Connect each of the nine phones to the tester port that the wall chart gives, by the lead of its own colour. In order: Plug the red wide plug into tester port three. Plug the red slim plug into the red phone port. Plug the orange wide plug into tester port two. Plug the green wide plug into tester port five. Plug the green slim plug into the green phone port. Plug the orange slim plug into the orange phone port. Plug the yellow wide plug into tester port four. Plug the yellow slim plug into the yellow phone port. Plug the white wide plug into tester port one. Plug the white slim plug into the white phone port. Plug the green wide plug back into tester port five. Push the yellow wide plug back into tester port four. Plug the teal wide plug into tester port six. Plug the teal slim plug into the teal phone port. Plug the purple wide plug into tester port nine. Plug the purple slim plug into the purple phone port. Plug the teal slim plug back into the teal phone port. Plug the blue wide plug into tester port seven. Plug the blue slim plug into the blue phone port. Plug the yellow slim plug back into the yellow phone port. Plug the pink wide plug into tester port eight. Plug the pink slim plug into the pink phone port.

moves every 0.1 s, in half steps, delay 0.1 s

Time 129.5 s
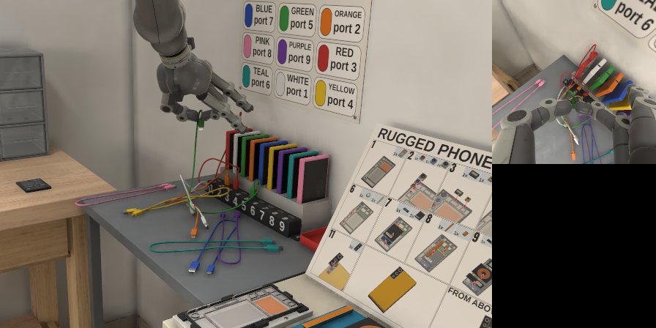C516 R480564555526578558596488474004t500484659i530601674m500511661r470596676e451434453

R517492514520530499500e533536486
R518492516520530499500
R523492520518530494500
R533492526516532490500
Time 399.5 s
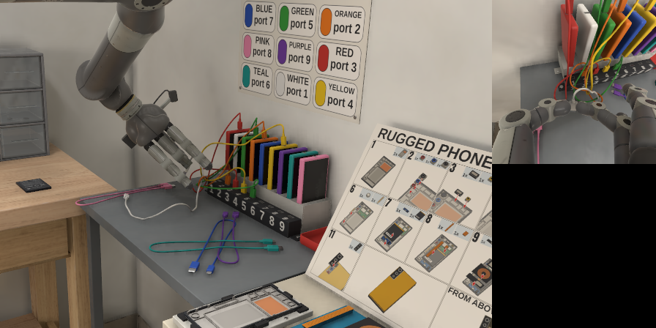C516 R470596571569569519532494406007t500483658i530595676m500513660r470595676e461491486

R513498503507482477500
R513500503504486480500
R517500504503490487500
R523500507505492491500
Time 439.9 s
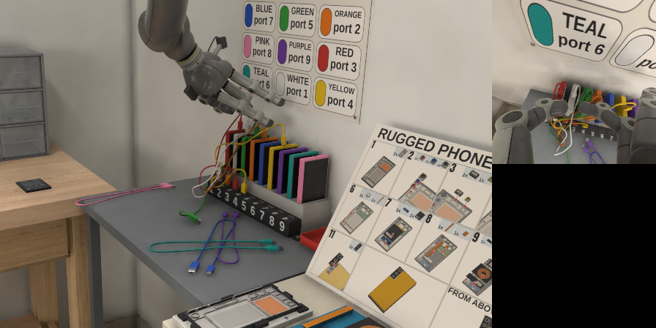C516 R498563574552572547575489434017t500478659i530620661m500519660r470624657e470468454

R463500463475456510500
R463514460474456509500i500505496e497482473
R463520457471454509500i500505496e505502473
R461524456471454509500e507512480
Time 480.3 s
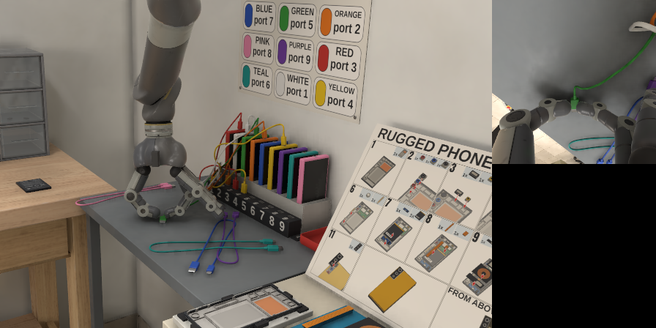C516 R461615533506599488600494500007t500483658i530623659m500514659r470625657e471485465

hold
Rt500501500m500496501
Rt500499500m500496501
Rt500501499i500502498m500499500r500499501
Rt500503498i500498501m500499499r500493506
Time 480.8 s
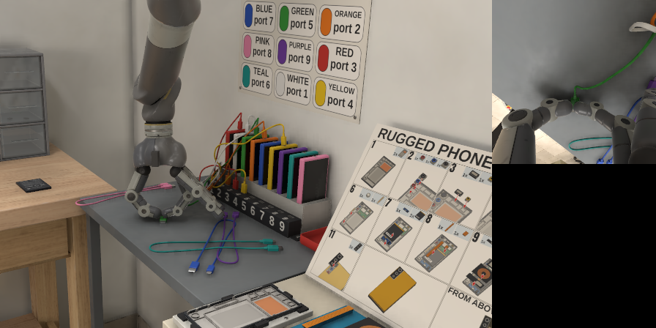C516 R461615533506599488600494500000t500485658i530622659m500508659r470625657e471485465

Ri500496503
Rt500504499i500496503m500499500r500492506
Ri500498501r500492506
Rr500492506
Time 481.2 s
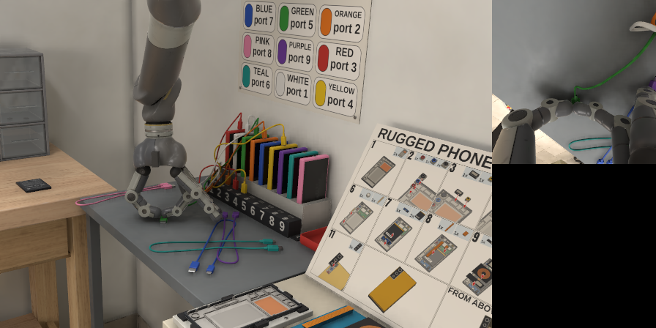C516 R461615533506599488600494500000t500487657i530614666m500508658r470618663e471485465

Ri500502498m500498500r500492505
Ri500504497r500493504
Rr500495503
R500498500500500503500
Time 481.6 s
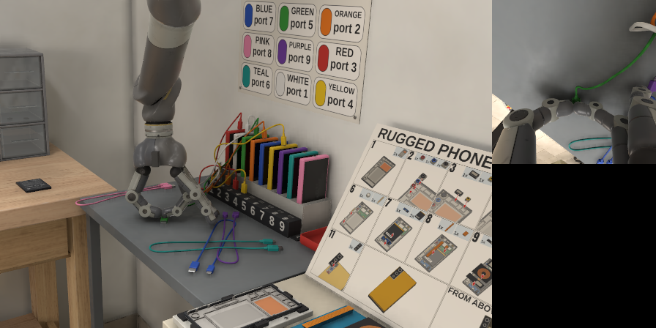C516 R461615533506599488600494500000t500487658i530609669m500508659r470608669e471485465

R502494501500500506500i500504497
R503494503500500506500
R505496504499500504500t500503499
R505500504
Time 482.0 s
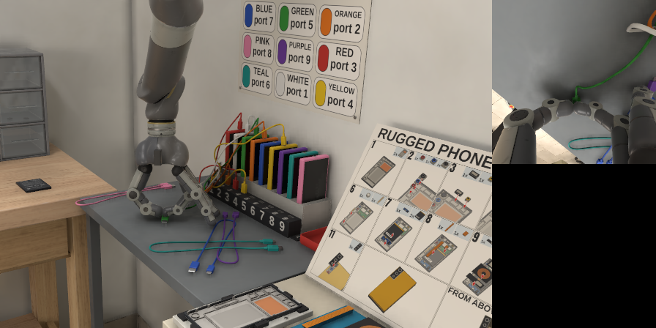C516 R462614533503599488600497500000t500488658i530610669m500508659r470606671e471486463

R502504504
R502506501m500497499
hold
hold
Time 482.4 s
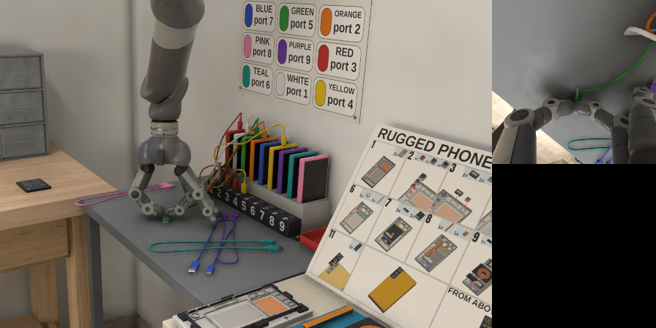C516 R462615534502599488600498500000t500488658i530610669m500508659r470606671e471487464

Ri500502498
Rt500501499i500503498m500498499r500502499
Rt500498499i500508494m500502500r500510494
Rt500495500i500517486m500506501r500516489
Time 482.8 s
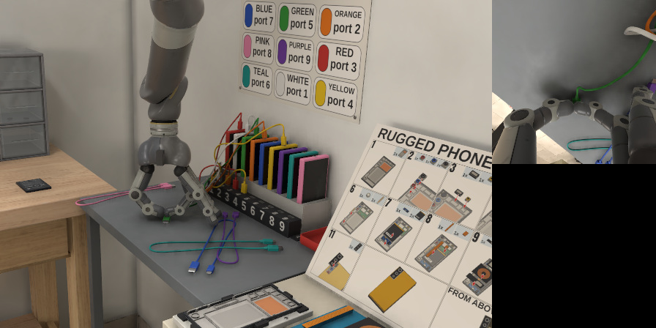C516 R462615534503599488600498500000t500488658i530611668m500508659r470607670e471486464

Rt500495500i500511491m500507501r500514489
Ri500507493m500507501r500509492
Ri500502498m500506501r500505496
hold
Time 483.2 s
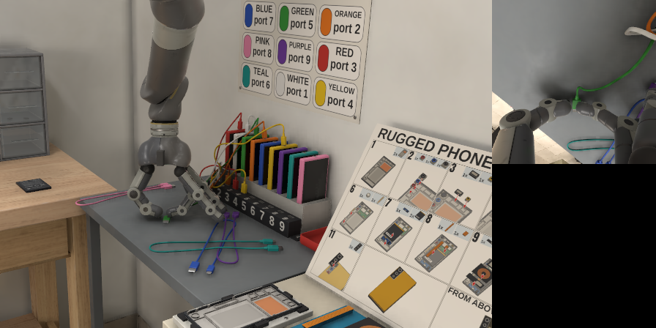C516 R462615534502599488600498500007t500483658i530623658m500514659r470620661e471487464

hold
Rm500502502
hold
R502500501
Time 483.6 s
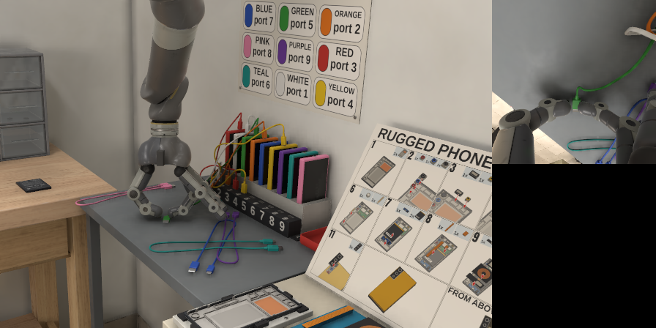C516 R462615534502599488600498500010t500483658i530625657m500516660r470625657e471487464

R506500502498502496500
R509502502498504493500
R509502502498504496500m500501501
R509502502500502497500
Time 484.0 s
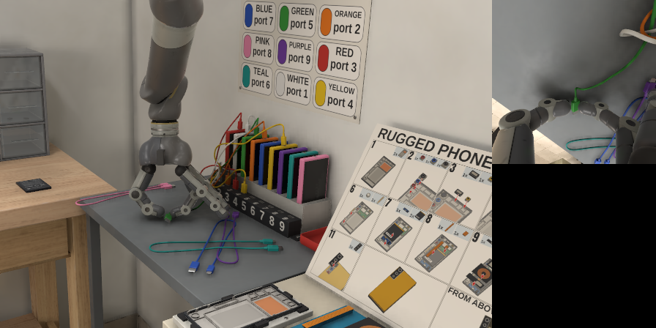C516 R464615534505599487600495499011t500483658i530625657m500517661r470625657e471486465

R510502501500502497500m500499500
R507500501498502499500m500498499
R509500502
R507502501
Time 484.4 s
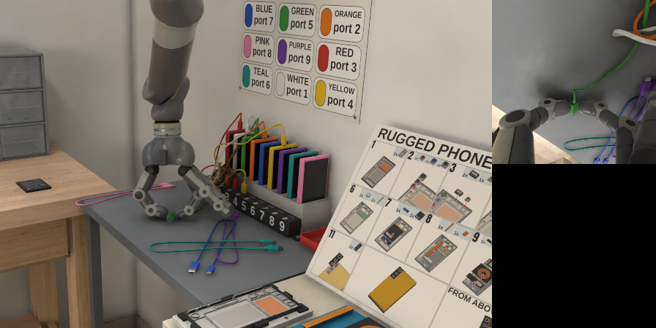C516 R466615534506599486600494497010t500482658i530625657m500516661r470625657e470486466

hold
hold
hold
R500502500500500494500
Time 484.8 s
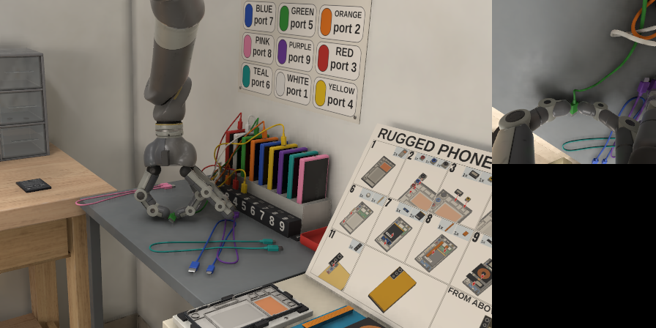C516 R466615534506599486600494497010t500482658i530625657m500516660r470625657e470486466

R499502502501502490500
R499502502501502490500
R501502498499502492500
R501502498500502494500
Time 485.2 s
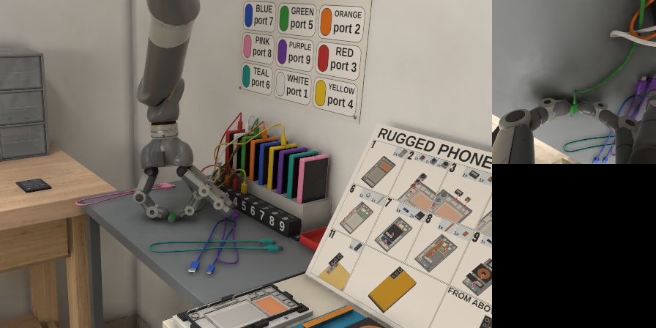C516 R466616534512598486599488496010t500482658i530625657m500516660r470625657e469485469

hold
hold
Rm500499500
hold
R500502500499500507500e506514490
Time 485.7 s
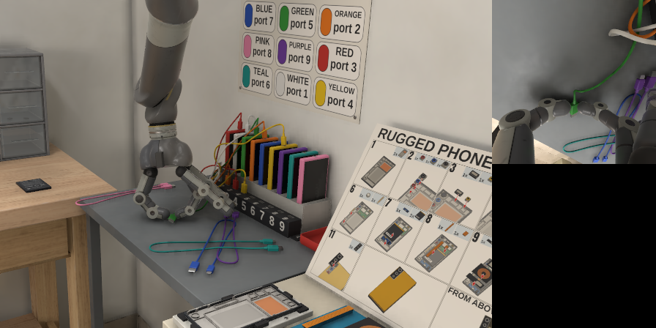C516 R466616534513598486599486495010t500482658i530625657m500516660r470625657e469484470

R502504501498502511500e508520488
R503506500498502514500
R500506500500502513500m500499500
R500506500499502507500t500501500
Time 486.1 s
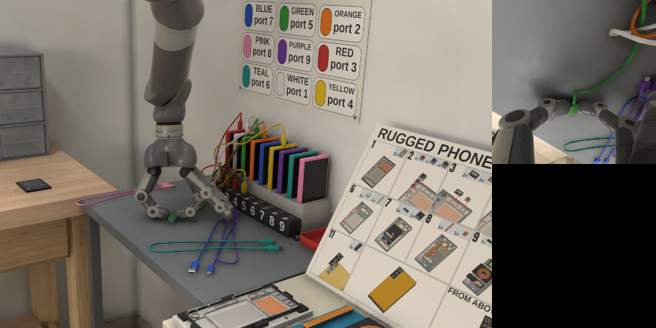C516 R466616534505599485600494494010t500482658i530625657m500515659r470625657e470487468

hold
hold
hold
R500504500t500500499m500501501
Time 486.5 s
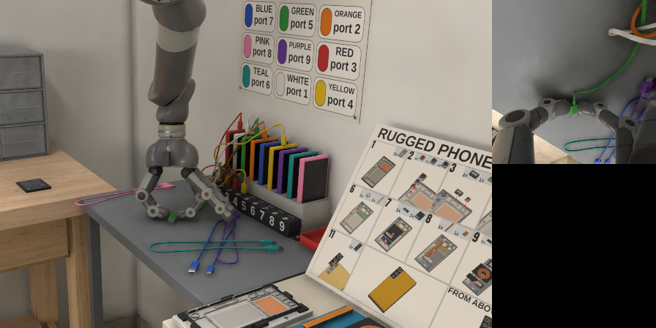C516 R466616535503599485600496494010t500482658i530625656m500515659r470625657e470488467

R500498500494500500500t500495500m500506502
R498492499491498498500t500494500m500507502
R498490499490498497500t500494500m500506500
R500490497487498497500t500498500m500502499
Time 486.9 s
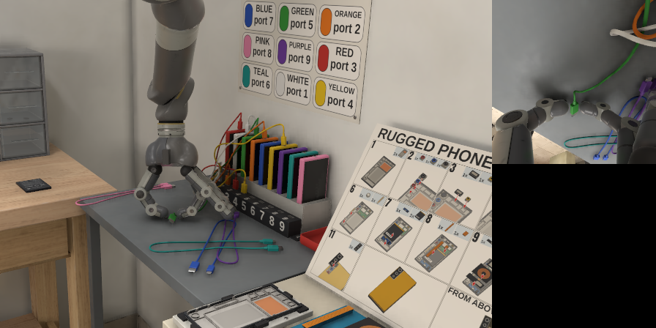C516 R466615534505598480600494495019t500478658i530625657m500520661r470625657e470487469

R498492499485498495500
R496496499485498495500
R493496499
R490498499
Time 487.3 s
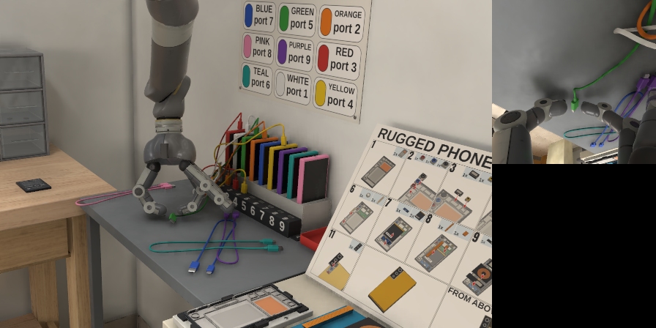C516 R466614534508595471600491497021t500477658i530625657m500521660r470625657e466486476

R490500499
R487500500
R489500501
R492502501
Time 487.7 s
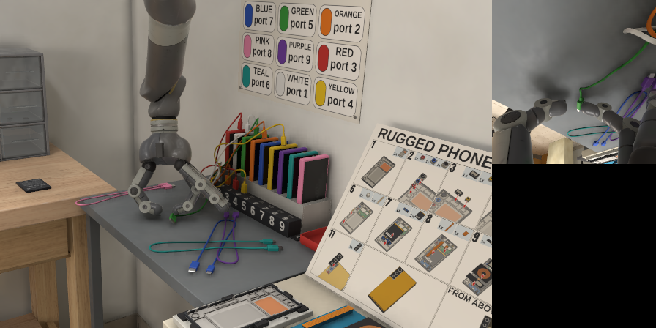C516 R463613534508595471600491497021t500477658i530625657m500521660r470625657e466486477

R493504499
R494504500
R496504502
R497506500
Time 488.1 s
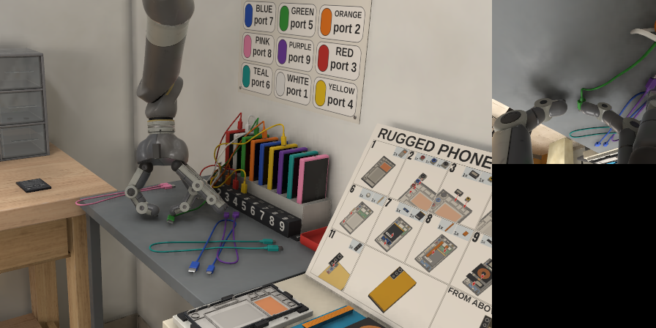C516 R462614534508595471600491497021t500477658i530625657m500521660r470625657e465486477

Rm500499501
hold
Rm500500501
hold
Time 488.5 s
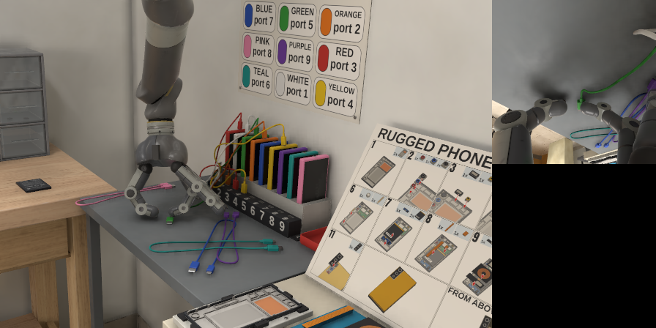C516 R462615534508595471600491497020t500477658i530625657m500520660r470625657e465486478

Rt500504500m500496500
R508500499497500503500t500505500m500495500
R515498497498500506500m500495500
R518502497498500506500t500504500m500495500
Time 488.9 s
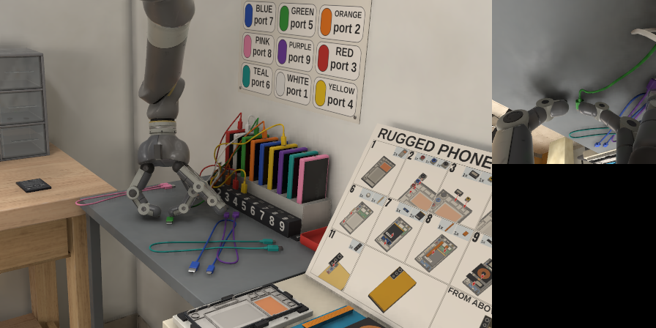C516 R463615534506595470600492497013t500480658i530625657m500517660r470625657e465487478

R518506497499500504500t500503500m500495500
R511504499t500504500m500496501
Rt500504500m500496501
R501502498499500502500t500504500m500496501
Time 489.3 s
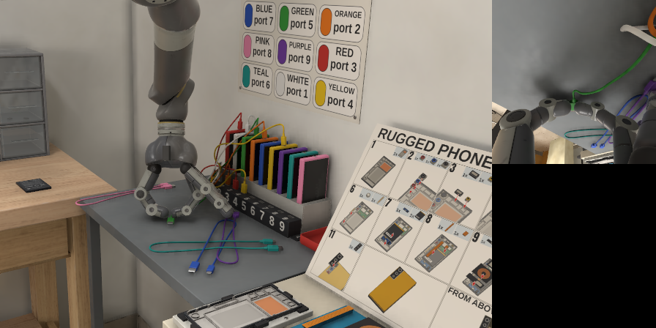C516 R466615533504595469600495497003t500484658i530625656m500510659r470625657e466489476

Rt500501498i500499501m500498499r500499501
Rt500505496i500494505m500493495r500495505
Rt500508494i500493506m500488492r500493506
Rt500509494i500493506m500488492r500492507
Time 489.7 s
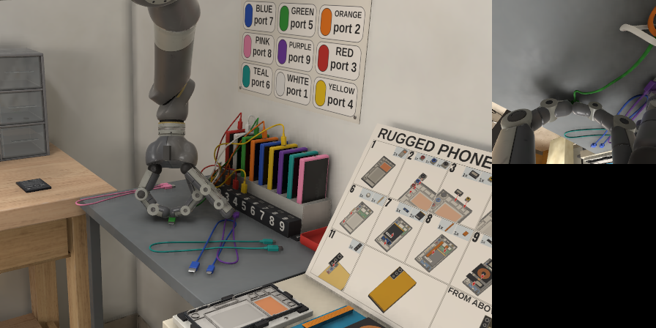C516 R466615533504595469600495497000t500486657i530624657m500506657r470623659e466489477

Rt500510495i500493506m500487493r500491507
Ri500492506r500493505
Rr500494504
Ri500492506m500487493r500495503
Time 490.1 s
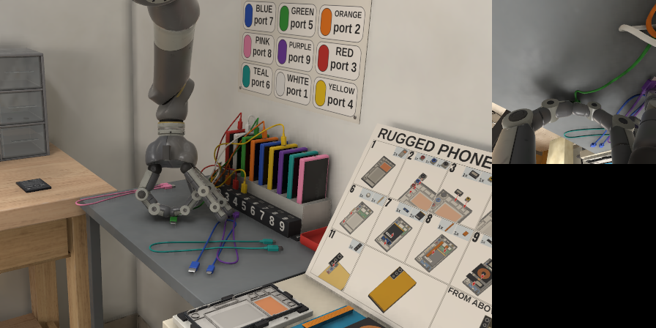C516 R466615533505595469600494497000t500488656i530622659m500505657r470611668e466489477

R498504499502500501500t500508496i500497503m500488494r500499501
R497502497503500500500t500503498i500498502m500497498r500507495
R497500495504500498500t500498501i500501499m500506502r500511491e507500485
R497500495507500498500t500496501i500502498m500509502r500512490e509498484
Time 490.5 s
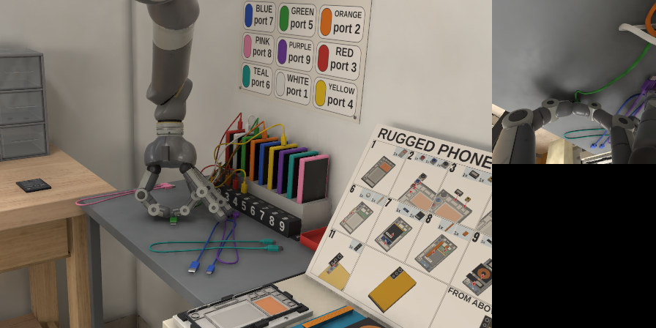C516 R466615533506595471600493497000t500487657i530622659m500506658r470612667e466488476

R498500496507500498500t500496501i500503497m500508502r500512490
R500498494505500497500m500506502
R498500496504500498500i500501499m500504502r500507493
Rm500503502r500503497
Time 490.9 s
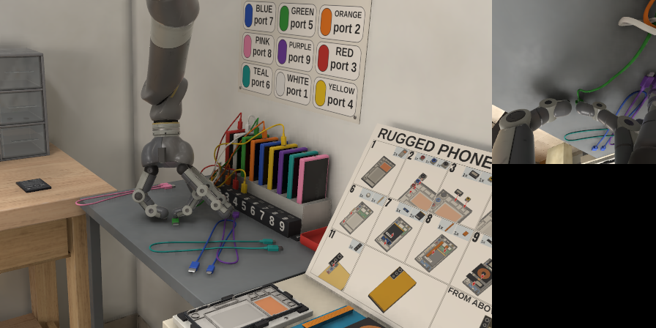C516 R465615532508597475600490497006t500484657i530625657m500514659r470622659e468486473

Rr500503497
Rr500505496
Rm500502501
Rm500502501r500502498
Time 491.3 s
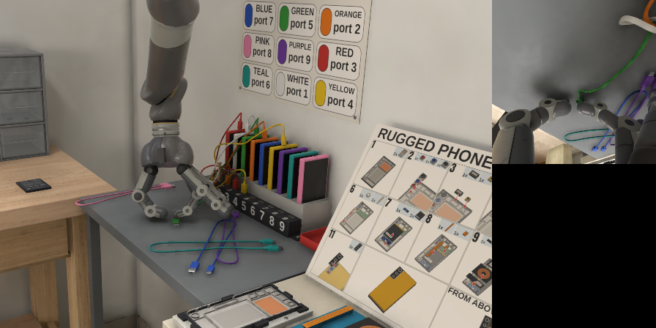C516 R465615532508597476600491497008t500483658i530625657m500515660r470624658e468486472

hold
R501500498501498498500
R500498497503494500500
R501498496503494500500
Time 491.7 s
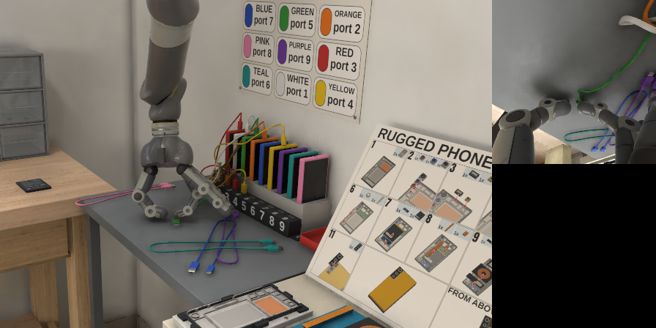C516 R465615532509597476600490498009t500483658i530625657m500515660r470625657e468486472

R505498497503494500500
R507500498503494500500
R505500497503494500500
R503500497504494501500m500500501
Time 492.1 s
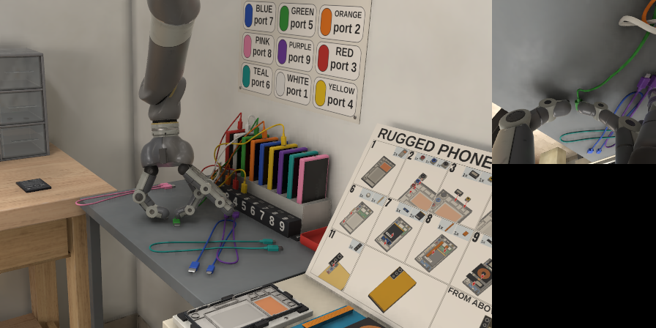C516 R466614531510597479599490503009t500483658i530625657m500516661r470625657e469485470

R504500498504496501500m500499500
R505500497503498500500
R504502498
R503502500
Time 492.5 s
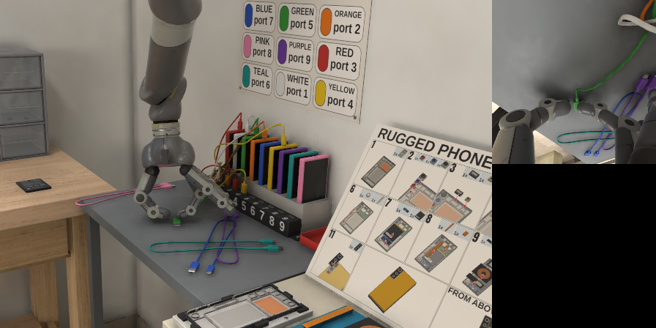C516 R467614531511598482599490506008t500483658i530625657m500515660r470625657e470485467

hold
hold
hold
R501500498500492500500
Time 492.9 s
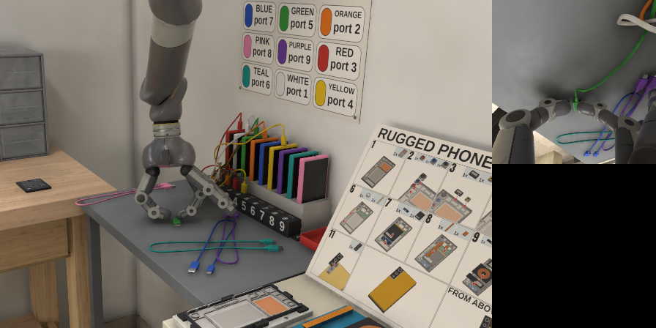C516 R467615531511598482599490506008t500483658i530625657m500515660r470625657e470485467

R501500498502484501500
R503500497503480503500
R503500497500482503500
R504500498500488503500
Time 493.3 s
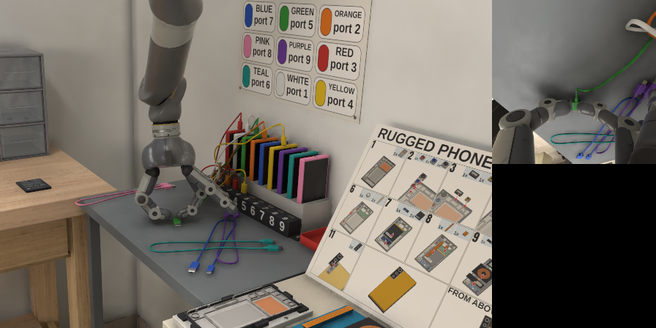C516 R468615530511598484598491517008t500483658i530625657m500515660r470625657e471485465

R503502500502494501500
R503502500
R504502501
R506502502m500501500
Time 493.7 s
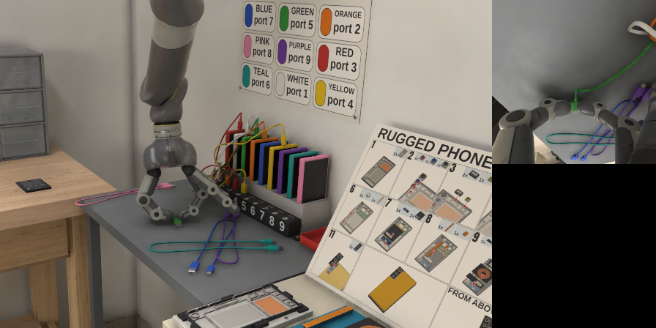C516 R469615530511598485597492521008t500483658i530625657m500514660r470625657e471485464

R504502501e501506498
R503502500e501506498
Re501506498
hold
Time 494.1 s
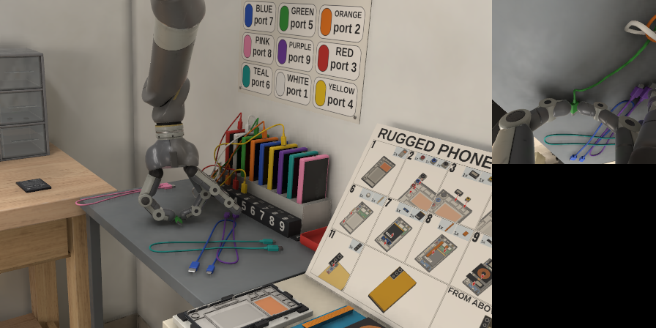C516 R470615531511598485597492521009t500483658i530625657m500515660r470625657e471486464

hold
hold
R500496500m500499500
R501494498503502500500
